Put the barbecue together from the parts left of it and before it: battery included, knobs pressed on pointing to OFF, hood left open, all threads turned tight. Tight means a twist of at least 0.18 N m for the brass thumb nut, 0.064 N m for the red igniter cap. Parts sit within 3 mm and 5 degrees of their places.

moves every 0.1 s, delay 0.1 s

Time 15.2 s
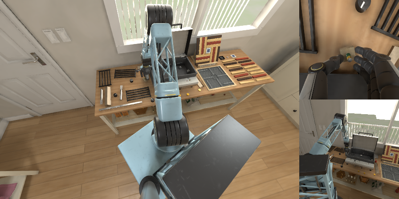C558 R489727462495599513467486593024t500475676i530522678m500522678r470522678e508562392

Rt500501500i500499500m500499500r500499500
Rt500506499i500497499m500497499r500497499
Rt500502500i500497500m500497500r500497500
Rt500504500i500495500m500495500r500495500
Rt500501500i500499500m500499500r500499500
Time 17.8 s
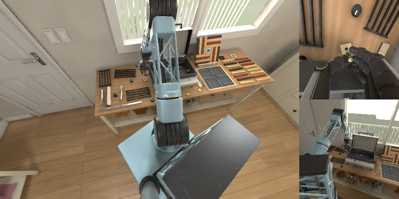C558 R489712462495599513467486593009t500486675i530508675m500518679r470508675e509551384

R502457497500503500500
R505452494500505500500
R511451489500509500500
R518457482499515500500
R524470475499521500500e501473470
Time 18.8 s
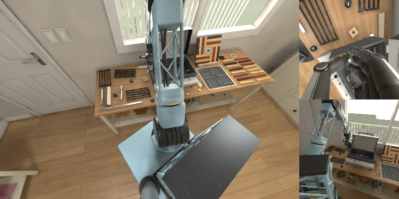C558 R508682442504599513526486596009t500486675i530508675m500518679r470508675e508525358

R533502474500531499500
R532501478499531499500
R532502483499531500500
R531502487499531499500
R529503490499531499500
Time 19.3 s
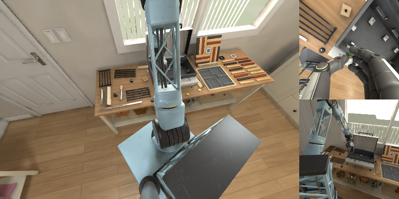C558 R525683430510599509574486566009t500486675i530508675m500518679r470508675e503523354

R528503494499531499500
R528503497500531499500
R527502499500530499500
R524503499499528499500m500486494
R522504499499524500500
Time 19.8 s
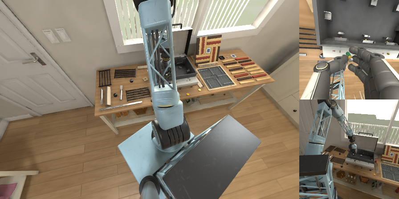C558 R540684427514599501598486516009t500486675i530508675m500518679r470508675e499528360

R517511500500518500500
R512518499500513499500
R507524499500508499500
R503523500
R501514500
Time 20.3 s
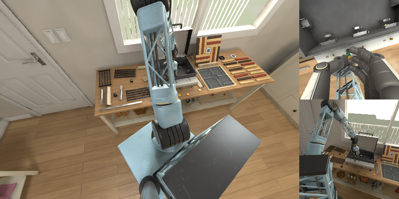C558 R547693426514599497598485490009t500485675i530508675m500517678r470508675e499535368

R499505500
hold
hold
R501501498500500498500
R501503497500501496500
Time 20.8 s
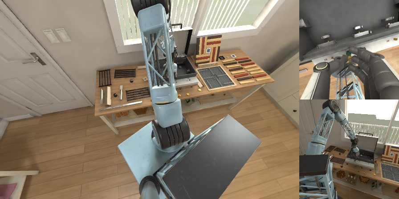C558 R547695426515599497598485490009t500485675i530508675m500517678r470508675e498536369

R500505497500500496500
R501506496
R501508496499500499500
R500509496t500508497i500503503m500486495
R499510496
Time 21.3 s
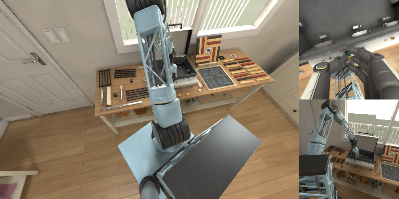C558 R548696426520598498597480489009t500485675i530505672m500517678r470508675e494537369

R499511496t500511495i500503503m500490497
hold
hold
R498510497
hold
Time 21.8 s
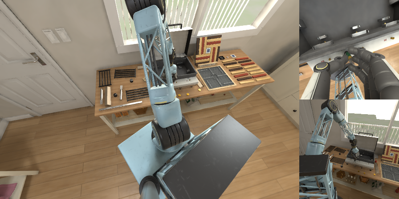C558 R548697426520598500597480488009t500487674i530505671m500518679r470508675e495536369

hold
R499510497
R500509497
R499509498
R497509498
hold
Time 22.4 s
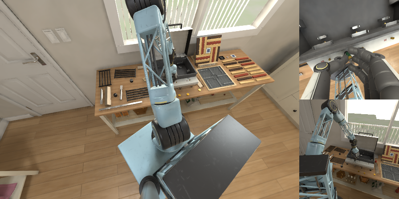C558 R548697426520598500597480488009t500487674i530505671m500519679r470508675e494537369

R497509497
R498509496
R499509495
R499510496
R499510497
Re505506508
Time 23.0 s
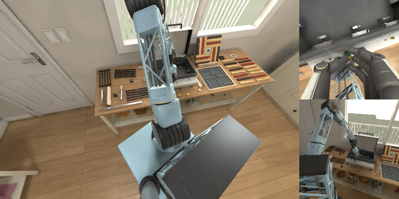C558 R548697426520598500597480488009t500487674i530506671m500519679r470508675e494536369

hold
hold
hold
R500509498
hold
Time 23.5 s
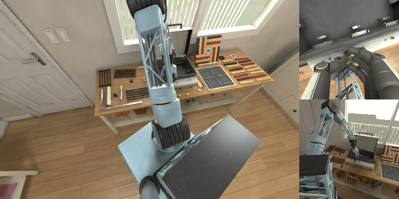C558 R548697426520598500597480488009t500487674i530505671m500519679r470508675e496536369

R499509499
R497509500
R496509499
R496509497
R498509496
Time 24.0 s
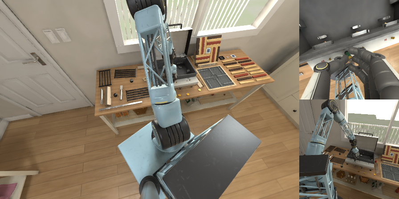C558 R548697426520598500597480488009t500487674i530506671m500519679r470508675e495536369

R500509495
R500510496
R499510498
hold
hold
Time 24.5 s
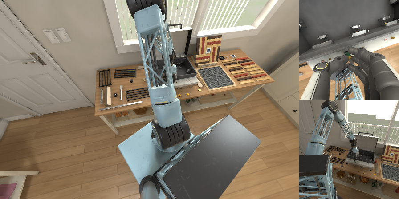C558 R548697425520598500597480488009t500487674i530505671m500519679r470508675e495536369

R498505500
R498501501
R498498503
R499496504
R500496503t500509496i500500501
hold
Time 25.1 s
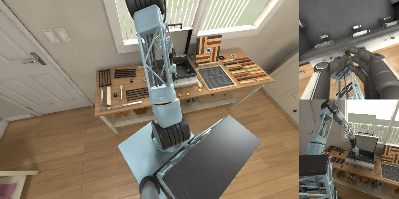C558 R547695426520598497597480489009t500487674i530508675m500519679r470508675e495536368

hold
Ri500500501
R500501500
R499503499499500497500
R498504499499500494500
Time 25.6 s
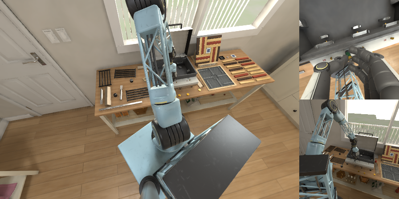C558 R547695426520598497597480489009t500487674i530507676m500519679r470508675e493537369

R497505499500500494500
R498507498500500496500
R500509497
R500510496
R500512496
